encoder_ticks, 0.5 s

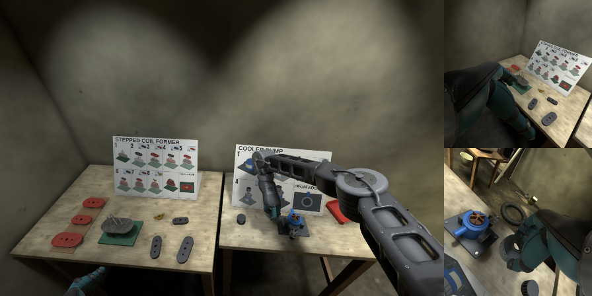R joints 76 52 -102 50 -67 101 23, 477 -498 103, 0 0 -100, -89 45 0, 45, tips 15 15 124, 24 77 125, 6 74 125, -10 44 55. L joints 27 25 -38 139 12 -94 87, 460 39 330, 26 -57 -78, -93 -36 -4, 96, tips 15 12 123, 21 -106 124, 4 -106 125, -13 -107 122. Torso joints 422. Base. Camera 228 -53 799, 62 -48 -62, -61 -79 0
2910,2642,889,2621,1282,3194,2307,45,15,15,124,24,77,125,6,74,125,-10,44,55,2358,2329,1619,3624,2189,975,3038,96,15,12,123,21,-106,124,4,-106,125,-13,-107,122,422,0,0,2048

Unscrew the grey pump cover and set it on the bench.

2806,2720,953,2639,1521,2915,2748,30,19,53,113,21,58,121,6,59,120,-10,44,55,2356,2330,1619,3624,2189,978,3038,96,15,12,123,21,-106,124,4,-106,125,-13,-107,122,423,0,0,2048
